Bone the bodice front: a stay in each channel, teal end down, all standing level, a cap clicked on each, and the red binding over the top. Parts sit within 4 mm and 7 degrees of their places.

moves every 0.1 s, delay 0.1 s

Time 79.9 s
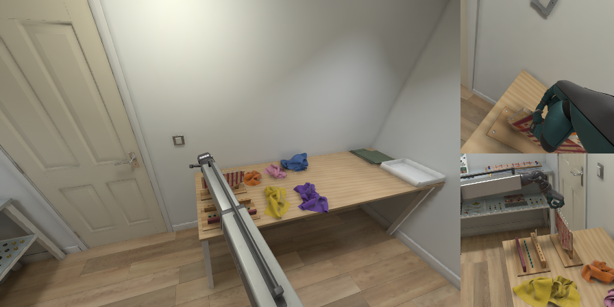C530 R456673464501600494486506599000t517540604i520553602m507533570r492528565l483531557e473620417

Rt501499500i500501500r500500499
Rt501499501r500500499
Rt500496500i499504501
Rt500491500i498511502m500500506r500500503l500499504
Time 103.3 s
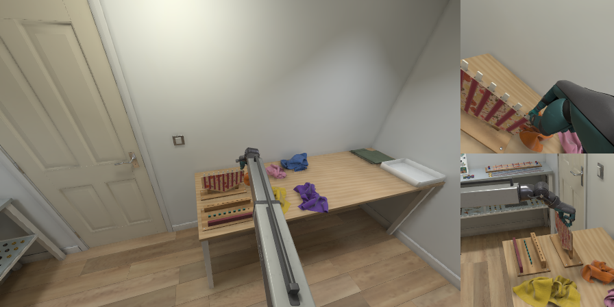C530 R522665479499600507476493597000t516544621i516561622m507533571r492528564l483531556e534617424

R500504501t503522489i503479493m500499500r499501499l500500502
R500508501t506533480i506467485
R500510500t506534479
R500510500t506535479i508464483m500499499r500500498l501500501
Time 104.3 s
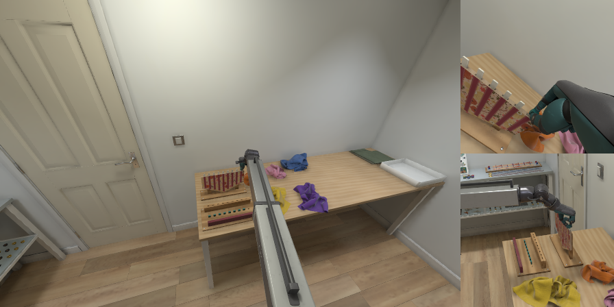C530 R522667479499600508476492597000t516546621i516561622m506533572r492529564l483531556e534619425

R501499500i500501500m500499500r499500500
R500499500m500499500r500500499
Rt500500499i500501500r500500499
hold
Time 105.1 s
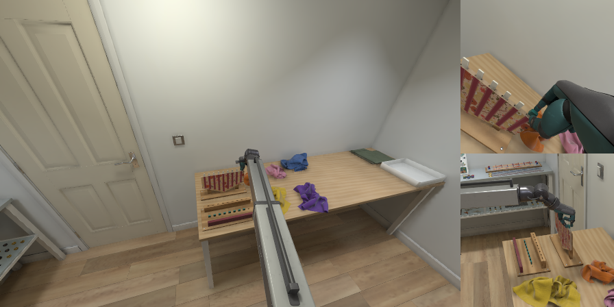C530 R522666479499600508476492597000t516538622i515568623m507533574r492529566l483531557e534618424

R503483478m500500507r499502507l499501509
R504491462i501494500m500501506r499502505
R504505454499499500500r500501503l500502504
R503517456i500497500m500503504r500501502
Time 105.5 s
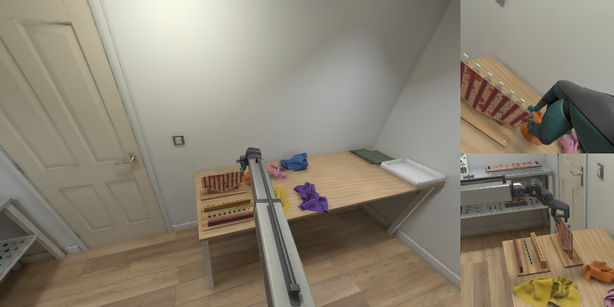C530 R523660466499600508476492597003t515531622i515566623m507534583r491531576l482531568e535614409

R503528460l500501502
R502534464
R502537466l500500502
R502537467
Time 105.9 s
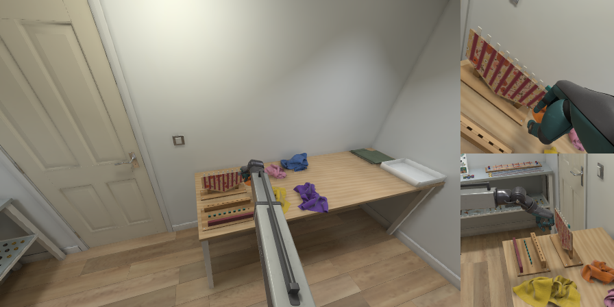C530 R524673449499600508475492597003t515532622i516564622m507536586r491532578l482532570e536626392

R502537467
R502538467
R501539472
R501539480
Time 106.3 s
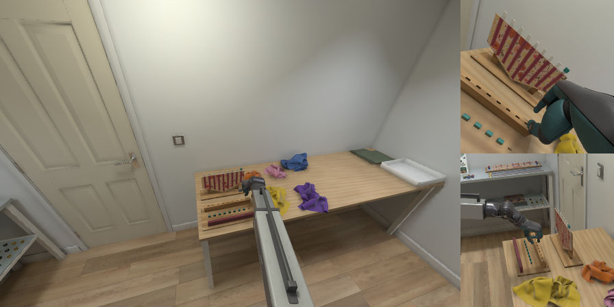C530 R525690434499600507475493597003t515532622i516564622m507536586r491532578l482532571e537640378

R501533489
R500523496
R500512500
hold
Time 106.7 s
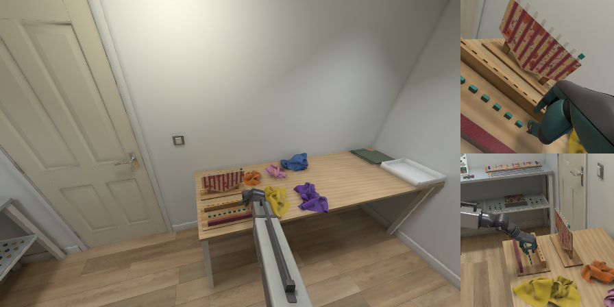C530 R525702429499600507475493597003t515532622i516564622m507536586r491532578l482532571e537648376

hold
hold
hold
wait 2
R500508500
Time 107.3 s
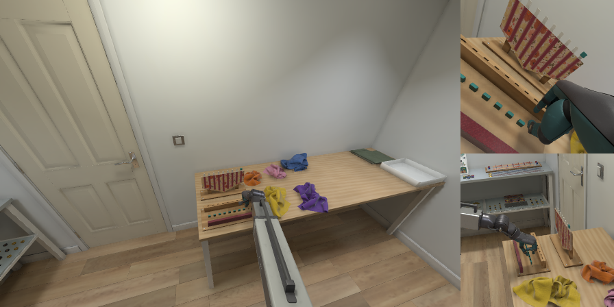C530 R525702430499600507475493597003t515532622i516564622m507536586r491532578l482532571e537648376

R500516500500501500500
R500522501
R500523501i500498500
R500520501t500504500i501495499
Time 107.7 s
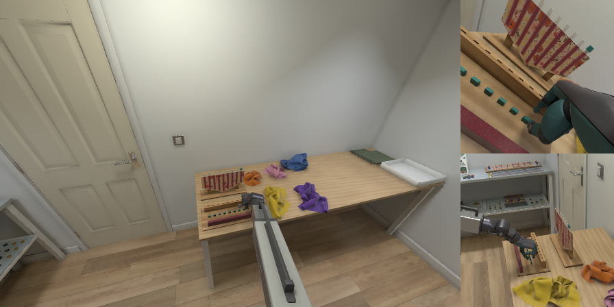C530 R525711430499600507476493597003t515532622i516563622m507536586r491532578l482532571e536655376

R500514500
R501508499t500504500
R501502498t500503501i499504501
Rt500503500
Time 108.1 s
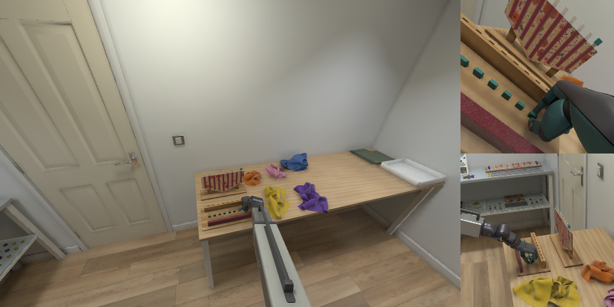C530 R525715429499600507476493597000t515536622i516560622m507536586r491532578l482532571e537659376

Rt500504500i499508501
Rt500505500
hold
Rt500505500i500501500
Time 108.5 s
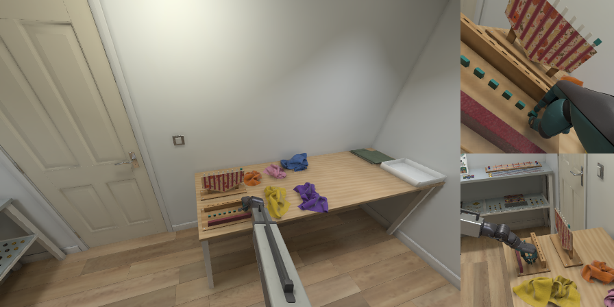C530 R525715429499600507476493597000t515539623i515568623m507537587r491532578l482532571e536659376

Rt500504498i501494499m500499499l501500500
Rt500504497i501493499m500498496r500499496l501500497
Rt499504499i500498500m500499500r500499500l500501500
Rt499502500
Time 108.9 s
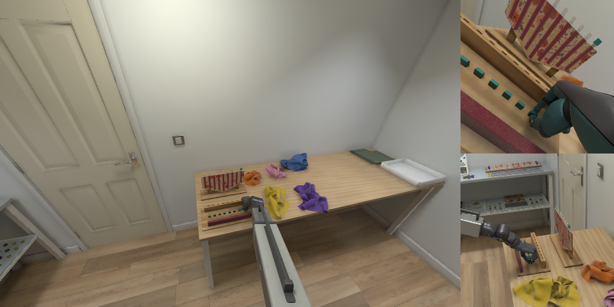C530 R525715429499600507476493597000t516541621i516562622m506536586r491531577l482532569e536659376

Ri500501500r500500501
Rt499503500i500497500l501500501
Ri500498500
Ri500499500
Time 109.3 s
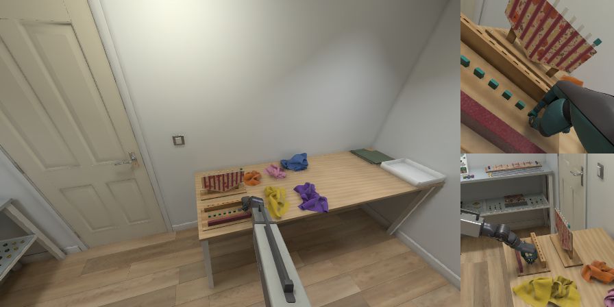C530 R525715429499600507476493597000t515540623i516562622m506537587r491531578l482532570e536659376

Ri501498500
Ri501496499
Ri501495499
Rt500503498i500501500
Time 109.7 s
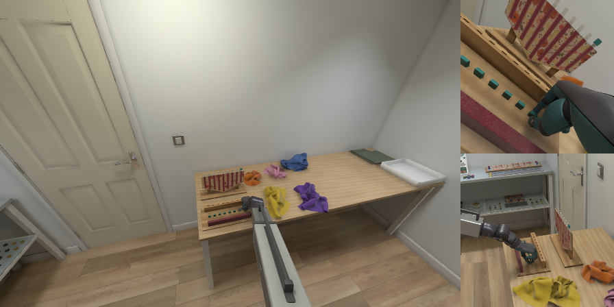C530 R525715429499600507476493597000t515539623i517560622m506537587r491531578l482532570e536659376

Rt501515493i501490497m500499498r500500498l500500499
Rt504528485i504476491m500498496r500499496l501499497
Rt505537476i507464482m500498496r500499496l501499496
Rt505536477m500498496r500499496l502499496
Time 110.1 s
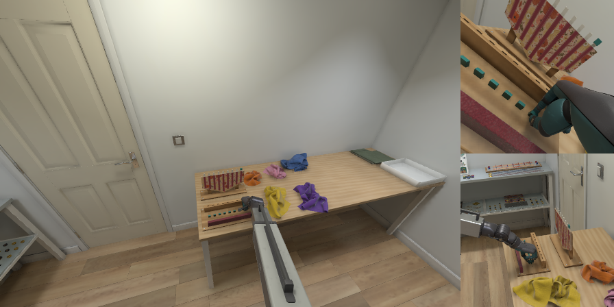C530 R525715429499600507476493597000t516542622i516558621m506537585r491531576l482532568e536659376

Rt505534479i507468484m500498496r500499496l502500496
R500491500t504529484i505474488m500498496r500499496l502500496
R501480500t503525487i504478491m500498496r500499496l501499496
R500467503t502522489i503481493m500498496r500499496l500499496
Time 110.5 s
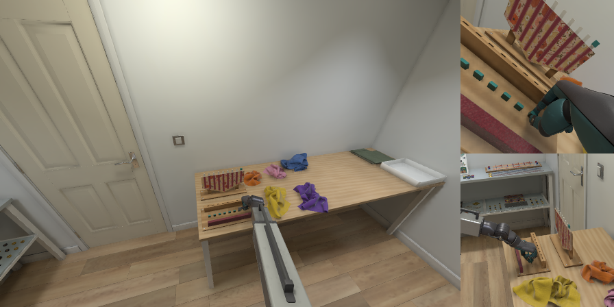C530 R525710429499600507476493597000t516542622i517558621m506536582r492529571l484531562e537655375

R499458507t502521490i503483494m501499496r500499496l500500497
R497455514t502519491i503484494m501499496r500499496l500500498
R496456522t502517492i503484495m500499496r500500496l500500498
R494459528t501517493i502485495m500499496r500500496
